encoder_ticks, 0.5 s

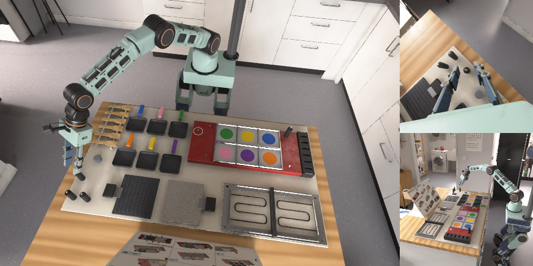R joints 29 53 -6 54 8 44 -6, 708 -408 113, 43 -24 -87, -50 -87 -1, 42. Torso joints 354. Base. Camera 1036 79 892, -57 -5 -82, -13 99 4
2374,2646,1978,2660,2144,2550,1983,42,354,0,0,2048

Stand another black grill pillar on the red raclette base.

2370,2665,1981,2674,2144,2512,1978,42,354,0,0,2048
